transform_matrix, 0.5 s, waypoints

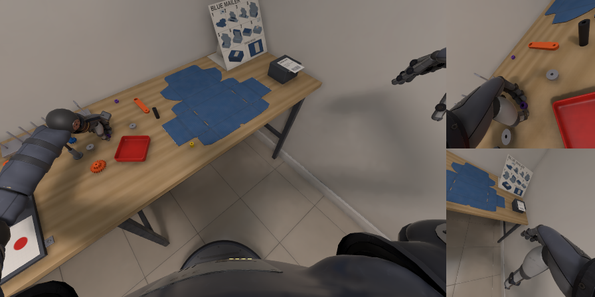R 379 -479 1128, 0 0 -100, 100 0 0, 96, tips 15 -12 123, 21 106 124, 4 106 125, -13 107 122, -28 104 102. L 639 395 815, 0 0 -100, -99 -16 0, 18, tips 15 -29 124, 24 -62 126, 7 -61 126, -10 -40 66, -21 -39 60. Base. Camera 120 -10 1394, 55 -8 -83, -14 -99 0
right matrix: -0.001 1.000 0.000 0.379 1.000 0.001 0.001 -0.479 0.001 0.000 -1.000 1.128; gripper: 0.096; thumb: 0.015 -0.012 0.123; index: 0.021 0.106 0.124; middle: 0.004 0.106 0.125; ring: -0.013 0.107 0.122; little: -0.028 0.104 0.102
left matrix: 0.156 -0.988 0.005 0.639 -0.988 -0.156 0.001 0.395 0.000 -0.005 -1.000 0.815; gripper: 0.018; thumb: 0.015 -0.029 0.124; index: 0.024 -0.062 0.126; middle: 0.007 -0.061 0.126; ring: -0.010 -0.040 0.066; little: -0.021 -0.039 0.060
base: 0.000 0.000 0.000

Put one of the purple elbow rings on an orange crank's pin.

right matrix: -0.001 1.000 0.000 0.379 1.000 0.001 0.002 -0.479 0.002 0.000 -1.000 1.128
left matrix: 0.156 -0.988 0.005 0.640 -0.988 -0.156 0.001 0.395 0.000 -0.005 -1.000 0.815; gripper: 0.000; thumb: 0.015 -0.035 0.124; index: 0.023 -0.055 0.125; middle: 0.007 -0.055 0.125; ring: -0.010 -0.040 0.065
